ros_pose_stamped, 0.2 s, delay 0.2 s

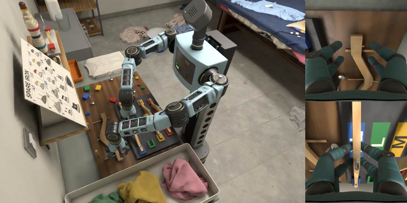R 490 52 109, -2 -1 -100, -100 -1 2, 7, tips 19 -11 130, 19 13 130, -19 12 131, -19 -11 130. L 614 202 68, 0 0 -100, 100 0 0, 54, tips 19 35 131, 19 -35 131, -19 -35 131, -19 35 131. Base. Camera 687 751 1091, -30 -59 -75, -90 43 2
right_pose: {position: {x: 0.4895, y: 0.0518, z: 0.1089}, orientation: {x: 0.709, y: -0.705, z: -0.001, w: 0.010}}
right_gripper: {position: 0.0070}
right_thumb: {thumb_x: 0.0188, thumb_y: -0.0107, thumb_z: 0.1299}
right_index: {index_x: 0.0186, index_y: 0.0125, index_z: 0.1304}
right_middle: {middle_x: -0.0186, middle_y: 0.0122, middle_z: 0.1305}
right_ring: {ring_x: -0.0186, ring_y: -0.0111, ring_z: 0.1299}
left_pose: {position: {x: 0.6137, y: 0.2022, z: 0.0682}, orientation: {x: 0.707, y: 0.707, z: 0.000, w: 0.001}}
left_gripper: {position: 0.0538}
left_thumb: {thumb_x: 0.0185, thumb_y: 0.0347, thumb_z: 0.1306}
left_index: {index_x: 0.0186, index_y: -0.0353, index_z: 0.1309}
left_middle: {middle_x: -0.0186, middle_y: -0.0351, middle_z: 0.1311}
left_ring: {ring_x: -0.0186, ring_y: 0.0351, ring_z: 0.1305}
base: {forward: 0.0000, left: 0.0000, turn_left: 0.000}

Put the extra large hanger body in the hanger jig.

right_pose: {position: {x: 0.4892, y: 0.0503, z: 0.1049}, orientation: {x: 0.709, y: -0.705, z: -0.005, w: 0.006}}
right_gripper: {position: 0.0000}
right_thumb: {thumb_x: 0.0188, thumb_y: 0.0133, thumb_z: 0.1159}
right_index: {index_x: 0.0186, index_y: -0.0255, index_z: 0.1025}
right_middle: {middle_x: -0.0186, middle_y: -0.0258, middle_z: 0.1015}
right_ring: {ring_x: -0.0186, ring_y: 0.0247, ring_z: 0.1049}
left_pose: {position: {x: 0.6138, y: 0.2029, z: 0.0680}, orientation: {x: 0.707, y: 0.707, z: -0.001, w: 0.001}}
left_gripper: {position: 0.0543}
left_thumb: {thumb_x: 0.0185, thumb_y: 0.0349, thumb_z: 0.1306}
left_index: {index_x: 0.0186, index_y: -0.0356, index_z: 0.1309}
left_middle: {middle_x: -0.0186, middle_y: -0.0355, middle_z: 0.1311}
left_ring: {ring_x: -0.0186, ring_y: 0.0354, ring_z: 0.1306}
